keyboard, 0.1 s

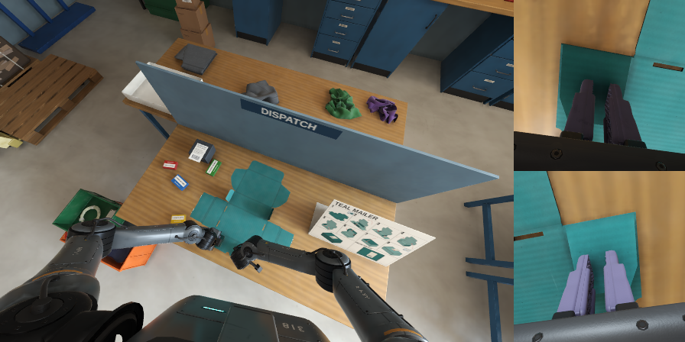R -63 981 -78, 0 100 -1, -42 0 -91, 16. L -216 981 -6, 0 100 0, 42 0 91, 16. Base. Head 10 69. Camera 1813, 0 93 36, 100 0 0

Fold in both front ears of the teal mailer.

R> f3 L> f3
